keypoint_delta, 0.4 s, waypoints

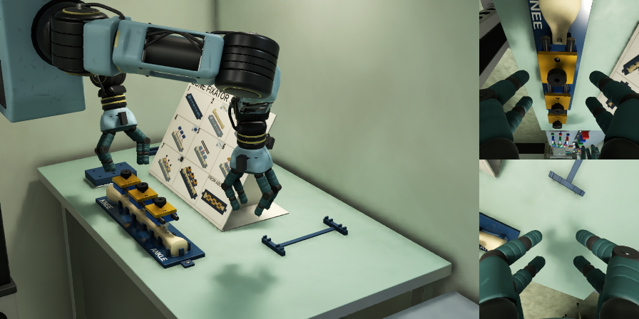R 22 655 1383, 0 100 0, 88 0 -48, 38, tips 18 -27 131, 19 27 131, -19 26 131, -19 -26 131. L -279 662 1631, 18 94 -29, 85 0 53, 69, tips 18 43 131, 19 -43 131, -19 -43 131, -19 43 131. Base. Camera 795, 0 37 93, 100 0 0

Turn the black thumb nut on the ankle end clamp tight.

R463487518490500478512500511t500499500i500501500m500502500r500498500 L502517498503500504495500500t500500500i500499500m500500500r500500500 B500500500
